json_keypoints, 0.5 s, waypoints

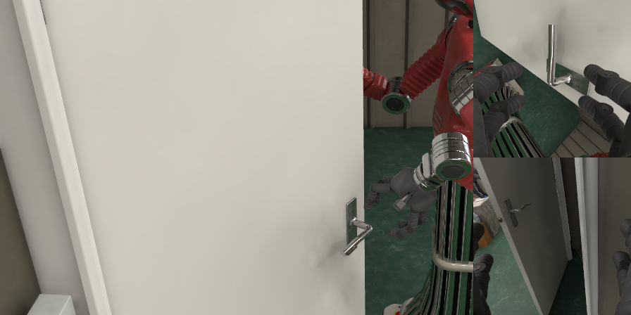R 530 -96 1137, 11 99 -7, 98 -12 -16, 126, tips 18 -74 147, 18 74 147, -18 74 147, -18 -74 147. L 230 611 1124, 53 -29 -80, 71 -36 60, 59, tips 18 38 146, 18 -37 147, -18 -37 146, -18 37 147. Camera 173 1957 2028, 24 -84 -48, -97 -22 -9
{"right": {"points": [516.8, -214.7, 1145.6, 457.9, -87.2, 1148.7, 601.2, -104.2, 1125.8], "thumb": [18.4, -73.8, 146.7], "index": [18.4, 73.6, 146.7], "middle": [-18.4, 73.6, 146.7], "ring": [-18.4, -73.6, 146.7]}, "left": {"points": [166.4, 646.0, 1220.1, 258.1, 597.3, 1148.1, 201.7, 625.6, 1100.5], "thumb": [18.3, 38.1, 146.2], "index": [18.4, -36.9, 146.5], "middle": [-18.4, -36.6, 146.0], "ring": [-18.4, 37.1, 146.5]}}

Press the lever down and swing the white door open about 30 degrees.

{"right": {"points": [517.1, -215.1, 1145.4, 458.4, -87.5, 1148.4, 601.6, -104.6, 1125.6]}, "left": {"points": [163.4, 647.6, 1224.7, 255.8, 598.7, 1153.4, 198.0, 626.3, 1104.9], "thumb": [18.3, 38.8, 146.2], "index": [18.4, -37.7, 146.6], "middle": [-18.4, -37.5, 146.0], "ring": [-18.4, 37.7, 146.3]}}
